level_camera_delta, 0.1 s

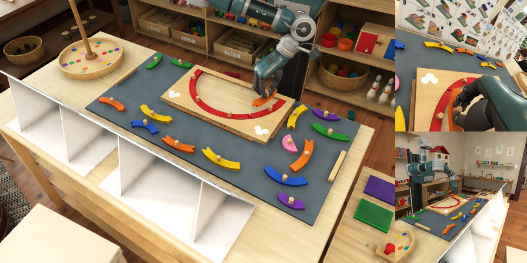R 184 685 800, 1 100 -3, -94 0 -33, 6, tips 15 35 124, 23 56 126, 7 56 125, -10 40 63, -22 39 57. Base. Camera 780, -4 73 68, 100 6 0

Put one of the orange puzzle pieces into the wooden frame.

R508514515502515500494t500503499i500498499m500499500r500500500l500500501 B500500500
